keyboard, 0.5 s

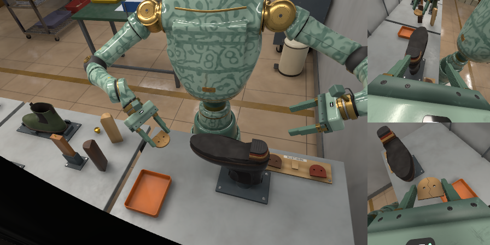R -151 623 508, 57 69 -45, -63 2 -78, 62. L 275 547 477, -79 55 26, 31 0 95, 88. Base. Camera 887, -8 74 67, 99 11 0

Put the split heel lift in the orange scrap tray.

R> a53 f95 s40 i3 e14 j4 x11 L> d21 r9 w10
